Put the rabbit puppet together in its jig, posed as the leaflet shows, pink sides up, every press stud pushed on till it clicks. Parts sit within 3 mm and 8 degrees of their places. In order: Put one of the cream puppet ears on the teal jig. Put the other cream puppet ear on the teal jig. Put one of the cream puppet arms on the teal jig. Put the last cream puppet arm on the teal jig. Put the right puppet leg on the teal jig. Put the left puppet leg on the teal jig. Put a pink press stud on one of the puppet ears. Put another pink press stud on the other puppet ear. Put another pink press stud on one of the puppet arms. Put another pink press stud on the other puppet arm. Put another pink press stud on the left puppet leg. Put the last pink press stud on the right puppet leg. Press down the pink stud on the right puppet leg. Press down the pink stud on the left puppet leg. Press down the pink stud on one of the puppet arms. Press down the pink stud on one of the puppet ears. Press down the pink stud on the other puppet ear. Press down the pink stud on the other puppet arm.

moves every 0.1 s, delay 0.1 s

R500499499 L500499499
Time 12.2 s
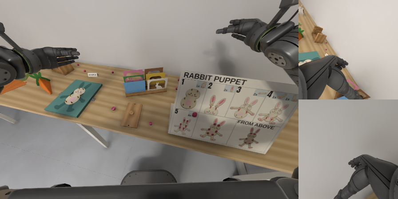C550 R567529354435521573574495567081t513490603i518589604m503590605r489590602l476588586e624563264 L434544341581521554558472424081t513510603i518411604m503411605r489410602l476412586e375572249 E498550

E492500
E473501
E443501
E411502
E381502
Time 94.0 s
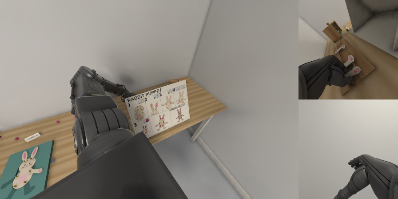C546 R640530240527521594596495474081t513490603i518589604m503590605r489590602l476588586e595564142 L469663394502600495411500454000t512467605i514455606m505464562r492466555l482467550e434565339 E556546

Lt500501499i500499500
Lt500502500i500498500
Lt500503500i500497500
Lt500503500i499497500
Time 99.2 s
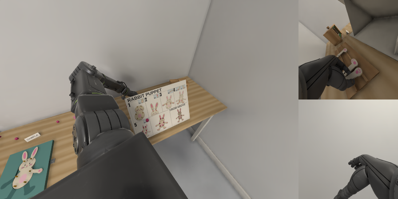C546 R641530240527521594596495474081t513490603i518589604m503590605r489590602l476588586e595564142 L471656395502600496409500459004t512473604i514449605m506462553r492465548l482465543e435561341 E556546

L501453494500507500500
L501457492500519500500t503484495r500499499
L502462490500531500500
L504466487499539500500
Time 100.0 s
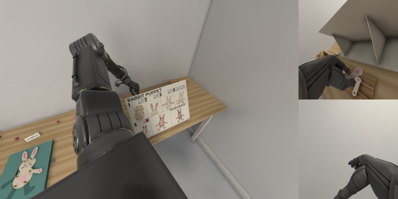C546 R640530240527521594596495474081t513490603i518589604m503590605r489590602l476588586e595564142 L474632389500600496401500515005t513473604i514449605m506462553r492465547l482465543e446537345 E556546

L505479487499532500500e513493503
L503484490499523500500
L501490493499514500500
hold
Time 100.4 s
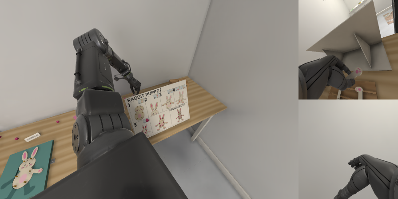C546 R640530240527521594596495474081t513490603i518589604m503590605r489590602l476588586e594564142 L476626385498600496412500548005t513473604i514449605m506462553r492465547l482465543e450534346 E556546

hold
hold
hold
B498500500
B495501499
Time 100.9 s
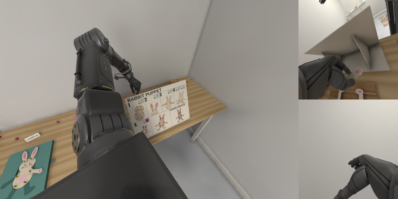C546 R640530240527521594596495474081t513490603i518589604m503590605r489590602l476588586e594564142 L476625385498600495414501551005t513473604i514449605m506462553r492465547l482465543e451534346 E556546

B489501499
B483502498
B477502498
B472503497
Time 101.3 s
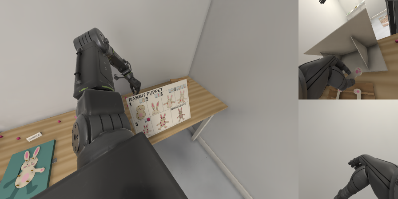C546 R640531240527521594596495474081t513490603i518589604m503590605r489590602l476588586e593564141 L475625385498600495414501551005t513473604i514449605m506462553r492465547l482465543e450534345 E556546

B467503497
B462504496
B457505496
B452506495
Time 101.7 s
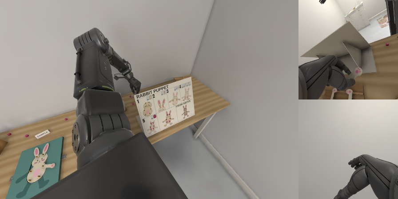C546 R640530240527521594596495474081t513490603i518589604m503590605r489590602l476588586e594564142 L475625385498600495414501551005t513473604i514449605m506462553r492465547l482465543e450534346 E556546

B448506495
B444506495
L499499499 B440506494
B436507494
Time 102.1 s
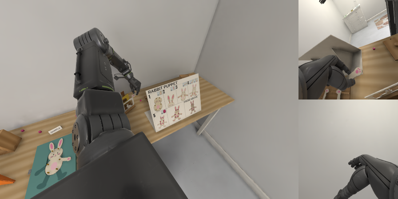C546 R640530240527521594596495474081t513490603i518589604m503590605r489590602l476588586e594564142 L475625385498600495414501551005t513473604i514449605m506462553r492465547l482465543e451534346 E556546

B434507493
B431508493
B429508493
B427508493
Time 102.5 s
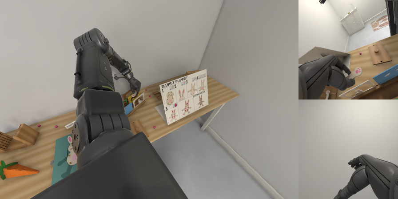C546 R640530240527521594596495474081t513490603i518589604m503590605r489590602l476588586e594564142 L475625385498600495414501551005t513473604i514449605m506462553r492465547l482465543e451534346 E556546

B426508493
B425508492
B424508492
B424508493
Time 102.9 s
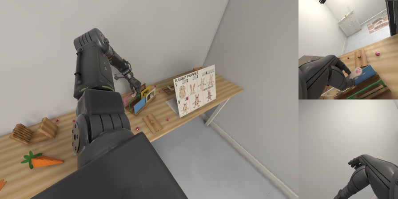C546 R640530240527521594596495474081t513490603i518589604m503590605r489590602l476588586e594564142 L476625385498600495414501551005t513473604i514449605m506462553r492465547l482465543e451534346 E556546

B424509493
B425509493
B426508492
B428508493
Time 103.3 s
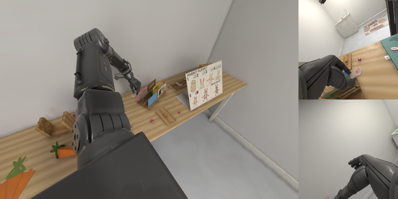C546 R640530240527521594596495474081t513490603i518589604m503590605r489590602l476588586e594564142 L476625385498600495414501551005t513473604i514449605m506462553r492465547l482465543e451534346 E556546

B430508493
B433508493
B435507493
B438506494
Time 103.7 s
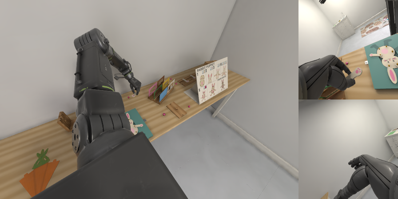C546 R641530240527521594596495474081t513490603i518589604m503590605r489590602l476588586e595564143 L476625385498600495414501551005t513473604i514449605m506462553r492465547l482465543e451534346 E556546

B442506495
B446506495
B450506495
B454505495
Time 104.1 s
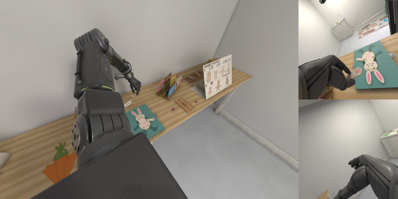C546 R641530240527521594596495474081t513490603i518589604m503590605r489590602l476588586e595564143 L476625385498600495414501551005t513473604i514449605m506462553r492465547l482465543e452534347 E556546

Lt503483494r500499500 B459504496
B464504496
B469503497
B474503498
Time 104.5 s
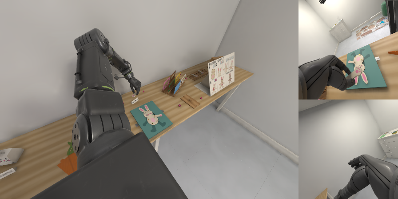C546 R641530240527521594596495474081t513490603i518589604m503590605r489590602l476588586e595564143 L476625385498600495414501551005t514473604i514449605m506462553r492464547l482465543e452534346 E556546

B480502498
B486502498
B491501499
hold
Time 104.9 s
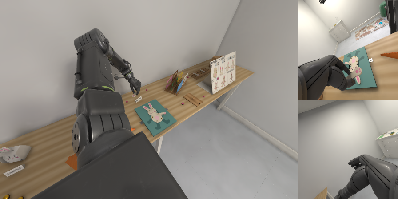C546 R641530240527521594596494474081t513490603i518589604m503590605r489590602l476588586e595564142 L476625385498600495414501551005t514473604i514449605m506462553r492464547l482465543e451534346 E556546

hold
hold
hold
hold
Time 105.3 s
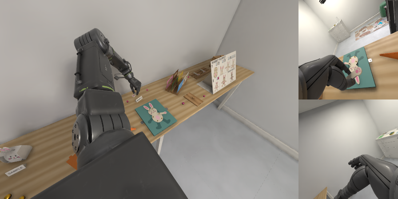C546 R641531240527521594596495474081t513490603i518589604m503590605r489590602l476588586e594564142 L476625385498600495414501551005t514473604i514449605m506462553r492464547l482465543e451534346 E556546

hold
Le494503499
Le485507496
Le476513494
